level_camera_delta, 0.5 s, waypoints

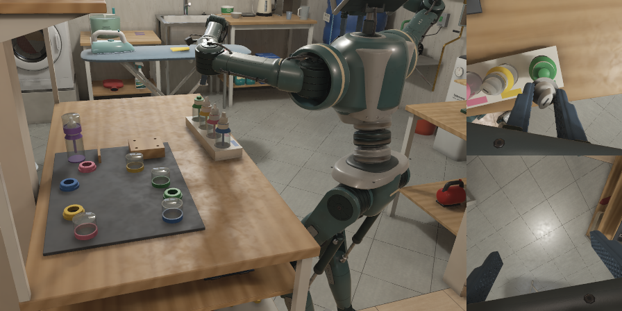R 499 289 1797, 0 100 0, -72 0 -69, 110. L -96 442 1545, -21 98 2, 5 -1 100, 26. Base. Camera 639, 2 44 90, 100 -3 0

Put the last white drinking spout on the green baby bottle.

R500500500 L489515499500500500491 B500500500
